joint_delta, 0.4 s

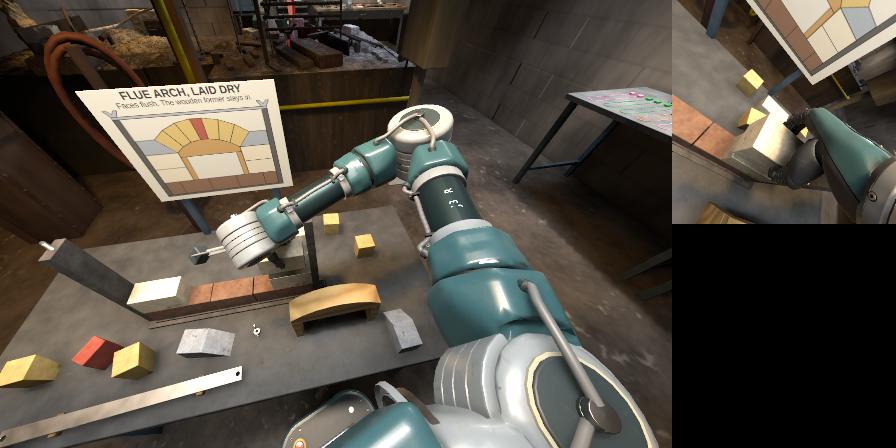R joints 96 31 -109 122 54 -95 108, 473 -71 206, -5 -17 -98, 95 -30 0, 51, tips 15 14 125, 24 79 126, 6 79 125, -10 43 56, -22 42 51. Torso joints 684. Base. Camera 123 -40 683, 58 -32 -75, -48 -88 0

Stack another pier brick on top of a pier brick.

R482511487500482508503486t504540488i497478495m499479494r500500500l501499501 B500500500
